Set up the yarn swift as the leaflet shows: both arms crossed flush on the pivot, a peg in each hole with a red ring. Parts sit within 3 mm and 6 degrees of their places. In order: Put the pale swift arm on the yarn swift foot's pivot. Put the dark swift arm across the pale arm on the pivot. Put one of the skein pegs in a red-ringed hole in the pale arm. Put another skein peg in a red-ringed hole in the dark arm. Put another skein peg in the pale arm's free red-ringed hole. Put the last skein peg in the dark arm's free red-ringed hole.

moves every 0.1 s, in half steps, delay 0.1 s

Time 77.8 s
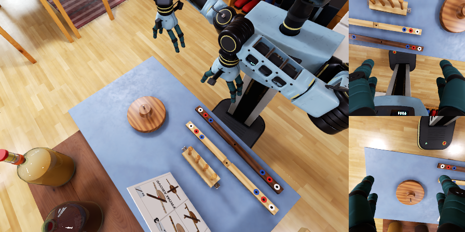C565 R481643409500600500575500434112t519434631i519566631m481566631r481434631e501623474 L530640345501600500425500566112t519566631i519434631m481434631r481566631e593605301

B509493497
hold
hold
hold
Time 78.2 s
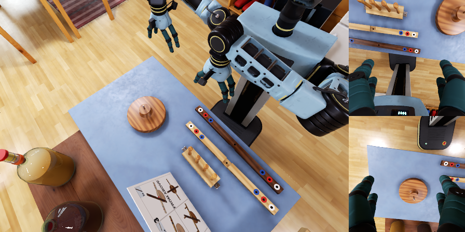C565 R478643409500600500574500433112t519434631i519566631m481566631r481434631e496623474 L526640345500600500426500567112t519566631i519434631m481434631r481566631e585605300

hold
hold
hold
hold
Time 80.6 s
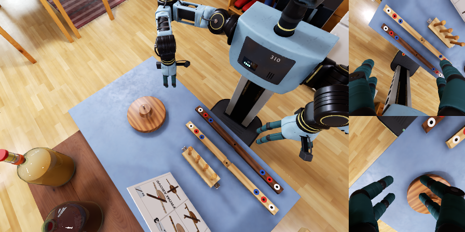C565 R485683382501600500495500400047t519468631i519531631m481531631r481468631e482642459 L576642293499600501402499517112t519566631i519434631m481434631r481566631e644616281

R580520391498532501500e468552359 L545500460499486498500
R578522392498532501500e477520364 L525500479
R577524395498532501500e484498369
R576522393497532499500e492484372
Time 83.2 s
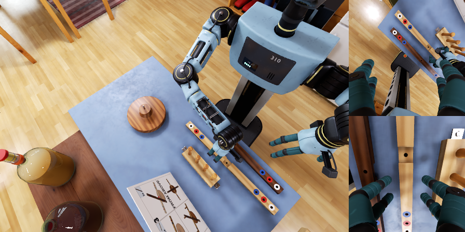C565 R539712304500600500424500435052t519466631i519534631m481534631r481466631e501658371 L583642286500600500400500510112t519566631i519434631m481434631r481566631e652620282

hold
hold
hold
R498518505
R497536508499498503500
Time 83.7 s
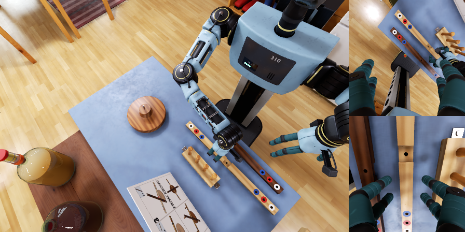C565 R539712304500600500424500435052t519466631i519534631m481534631r481466631e501658371 L583642286500600500400500510112t519566631i519434631m481434631r481566631e652619282

R496550509e502514504
R498550505t500506500i500494500m500494500r500506500
R499538503t500512500i500488500m500488500r500512500
R499524503499500498500t500512500i500488500m500488500r500512500
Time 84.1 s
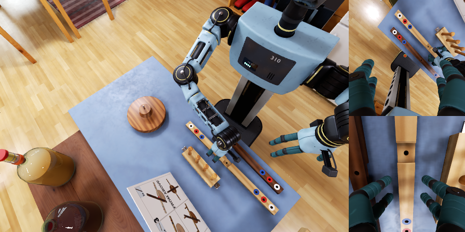C565 R538720305499600500425499434050t519467631i519533631m481533631r481467631e501660372 L583642286500600500400500510112t519566631i519434631m481434631r481566631e652619282

Rt500511500i500488500m500488500r500512500
R499504503t500504499i500492498m500492498r500508498
Rt500511496i500482493m500482493r500518493
Rt500519492i500471486m500471486r500529486
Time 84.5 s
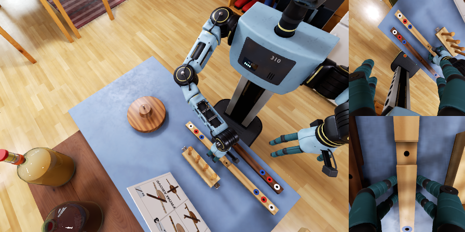C565 R538723305500600500425500434029t519478631i519522631m481522631r481477631e502661372 L583642286500600500400500510112t519566631i519434631m481434631r481566631e652619282

Rt500519492i500471486r500529486
Rt500519492i500471486m500471486r500530486
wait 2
R496482504
R487462511
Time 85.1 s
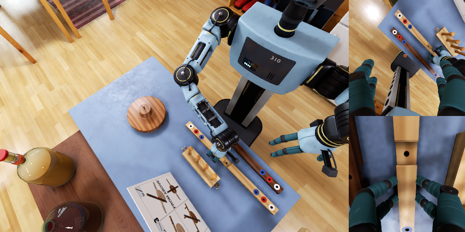C565 R538723305500600500425500434026t519479630i519521630m481521630r481479630e502661372 L583642286500600500400500510112t519566631i519434631m481434631r481566631e652619282

R466440526
R445424538
R428414549 L500498504
R422410554
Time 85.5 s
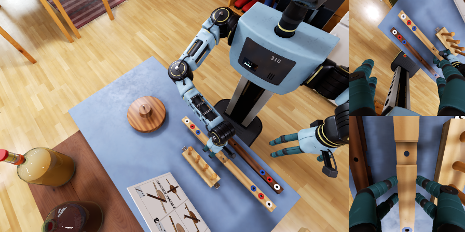C565 R531712309500600500425499434026t519479630i519521630m481521630r481479630e496659375 L583642286500600500400500510112t519566631i519434631m481434631r481566631e652619282

R418408556e440460554
R417410557e443456557
R413414559502502499500
R409422561
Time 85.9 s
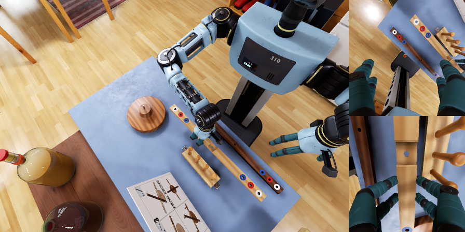C565 R517697319500600499425499434026t519479630i519521630m481521630r481479630e485652386 L583642286500600500400500510112t519566631i519434631m481434631r481566631e652619282

R401440567
R394458570
R392478574
R388490576
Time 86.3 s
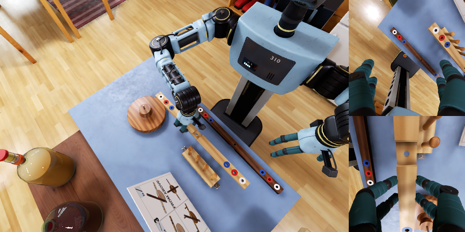C565 R500687330500600500424500435026t519479630i519521630m481521630r481479630e477647399 L583642286500600500400500510112t519566631i519434631m481434631r481566631e652620282

R388496576e479488588
R388498576501502502500e485486590
R390498575
R390502575
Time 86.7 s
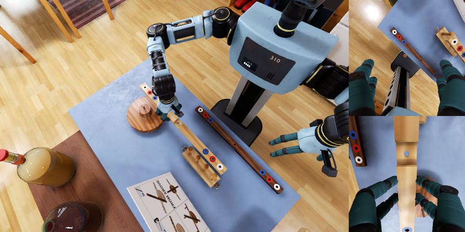C565 R480687343500600500424500435026t519479630i519521630m481521630r481479630e472646416 L583642286500600500400500510112t519566631i519434631m481434631r481566631e652620282

R390506575
R390508575
R390512575
R392514574500502500500
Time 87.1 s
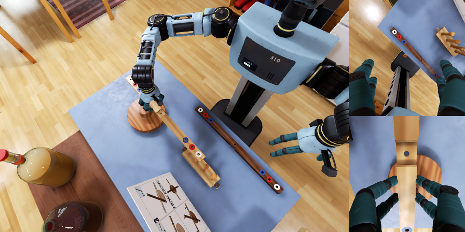C565 R460688356500600500424500435026t519479630i519521630m481521630r481479630e472644430 L583642287500600500400500510112t519566631i519434631m481434631r481566631e652619282

R396514569
R407514564
R430516548
R457518530
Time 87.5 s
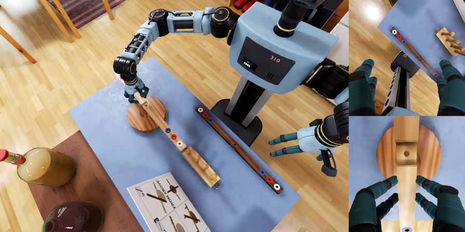C565 R442691368500600500423500436026t519479630i519521630m481521630r481479630e473644437 L583642287500600500400500510112t519566631i519434631m481434631r481566631e652619282

R480514514
hold
hold
hold
